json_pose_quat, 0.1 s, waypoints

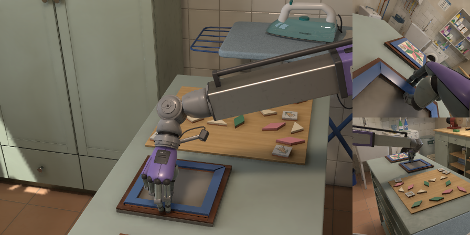R 721 351 28, -2 12 -99, -11 99 13, 23, tips 15 29 122, 24 66 123, 7 66 123, -7 28 64, -17 31 57. Base. Camera 285 1260 814, 35 -80 -48, -92 -38 -4
{"arm": {"position": [0.721, 0.351, 0.028], "rotation": [0.008, 0.055, -0.996, -0.063], "gripper": 0.023, "thumb": [0.015, 0.029, 0.122], "index": [0.024, 0.066, 0.123], "middle": [0.007, 0.066, 0.123], "ring": [-0.007, 0.028, 0.064], "little": [-0.017, 0.031, 0.057]}, "base": [0.000, 0.000, 0.000]}

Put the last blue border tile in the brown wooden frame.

{"arm": {"gripper": 0.025, "thumb": [0.015, 0.027, 0.122], "index": [0.024, 0.069, 0.123], "middle": [0.007, 0.069, 0.123], "ring": [-0.008, 0.028, 0.063], "little": [-0.017, 0.031, 0.058]}, "base": [0.000, 0.001, 0.000]}
